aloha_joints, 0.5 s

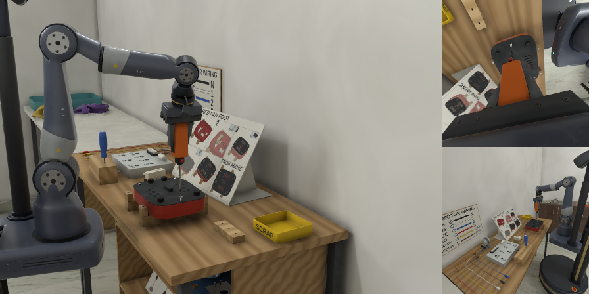R joints 7 11 87 15 87 -110, 412 17 263, -6 26 -96, -98 -22 1, 42. Torso joints 440. Base. Camera 143 -1387 617, 26 93 -25, 96 -27 0
[0.114, 0.192, 1.527, 0.258, 1.521, -1.928, 0.38, 0.440, 0.000, 0.000, 0.000]

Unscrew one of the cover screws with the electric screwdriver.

[-0.166, 0.223, 1.487, 0.283, 1.456, -1.660, 0.29, 0.440, 0.000, 0.000, 0.000]
